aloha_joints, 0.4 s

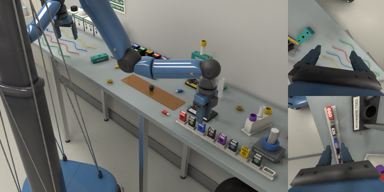R joints 97 23 78 0 -102 25, 19 -707 87, 0 0 -100, 85 -53 0, 32. L joints -13 11 108 0 -110 13, 503 117 153, 15 -4 -99, 0 100 -4, 94. Torso joints 788. Base. Camera -942 -699 824, 80 20 -56, 24 -97 0
[-0.227, 0.191, 1.882, 0.003, -1.921, 0.228, 1.00, 1.696, 0.406, 1.369, 0.004, -1.779, 0.438, 0.34, 0.788, 0.000, 0.000, 0.000]

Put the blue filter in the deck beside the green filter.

[-0.228, 0.190, 1.883, 0.002, -1.922, 0.229, 1.00, 1.701, 0.413, 1.339, 0.001, -1.752, 0.432, 0.34, 0.788, 0.000, 0.000, 0.000]
